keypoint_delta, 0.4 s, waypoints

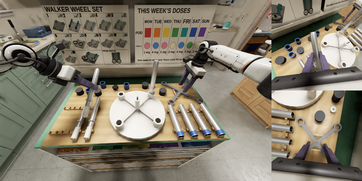R 317 430 480, -12 99 0, -4 0 100, 60. L -217 327 365, 44 82 37, 85 -25 -46, 24. Base. Head -3 44. Camera 494, 0 69 72, 100 0 0

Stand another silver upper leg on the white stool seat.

R500500500 L537486511535442532583429520 B500500500 E500499
